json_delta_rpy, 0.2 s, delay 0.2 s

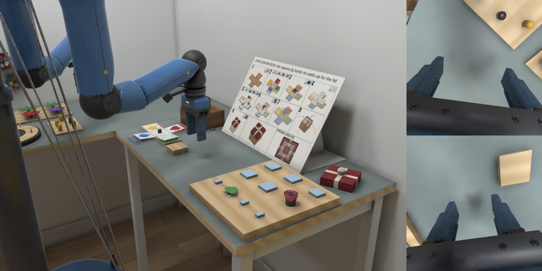R 401 -208 85, 1 1 -100, 24 97 1, 54. L 361 373 128, 0 0 -100, -25 97 0, 94. Base. Camera -368 -1041 533, 64 67 -37, 71 -70 -3

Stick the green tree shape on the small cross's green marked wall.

{"right": {"position": {"x": -22.0, "y": -45.9, "z": 0.1}, "rotation": {"roll": 0.0, "pitch": 0.1, "yaw": -0.4}}}
